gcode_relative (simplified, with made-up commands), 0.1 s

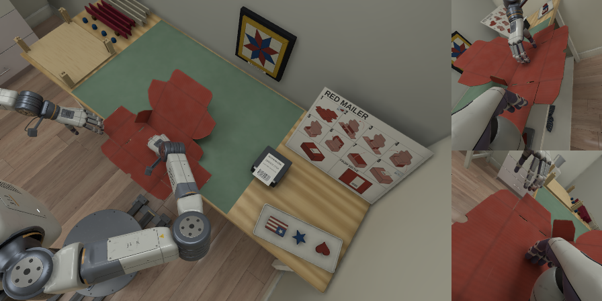R 510 -88 816, 5 1 -100, 11 99 2, 81, tips 12 -4 124, 21 92 125, 4 91 125, -12 95 122, -27 94 107. L 397 201 844, 8 -9 -99, -61 79 -12, 90, tips 18 5 125, 21 -99 126, 4 -101 126, -13 -102 122, -29 -102 104. Base. Camera 313 -511 1837, 34 20 -92, 60 -80 5

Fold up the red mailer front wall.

T1 G91 G1 X0.0 Y0.0 Z0.0 A0.0 B0.0 C0.0 S78.0
T2 G91 G1 X-5.9 Y-19.5 Z0.0 A-2.1 B-2.1 C1.9 S71.5
T2 M100 (thumb) -0.1 -3.1 0.3
T2 M100 (middle) 0.0 3.4 0.2
T2 M100 (ring) 0.0 3.7 0.2
T2 M100 (little) 0.2 2.4 0.9
